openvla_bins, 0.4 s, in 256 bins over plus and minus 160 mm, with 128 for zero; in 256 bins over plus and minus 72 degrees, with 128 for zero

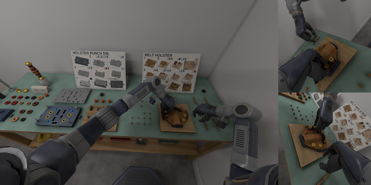R 353 155 626, 0 67 74, -57 -61 55, 12, tips 15 28 124, 15 65 125, 7 43 74, -10 40 66, -22 39 59. L 177 121 684, 0 67 75, -94 -26 23, 9, tips 16 -30 124, 16 -64 125, 6 -44 74, -10 -40 65, -22 -39 59. Base. Head 3 48. Camera 640, 0 -67 -74

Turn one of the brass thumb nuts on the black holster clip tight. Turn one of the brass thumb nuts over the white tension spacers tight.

128 128 128 128 128 128 30 128 128 128 128 128 128 128 128 128 128 128 128 128 128 128 128 128 128 128 78 73 16 128 123 127 128 132 127 128 128 128 128 128 129 128 128 128 128 128 128 128 128
